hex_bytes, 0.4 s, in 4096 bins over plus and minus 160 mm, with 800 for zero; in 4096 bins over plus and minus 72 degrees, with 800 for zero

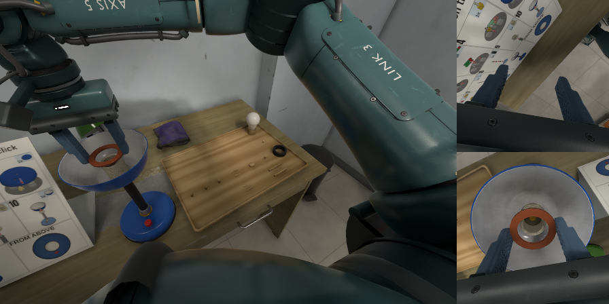R -233 230 232, 0 100 1, -93 0 -37, 57. L -465 201 111, -1 100 1, 80 1 -60, 64. Base. Head -22 45. Camera 501, 0 71 71, 100 0 0

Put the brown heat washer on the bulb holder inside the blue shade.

80580484580080080092B8008008008008008006B6800800800800800
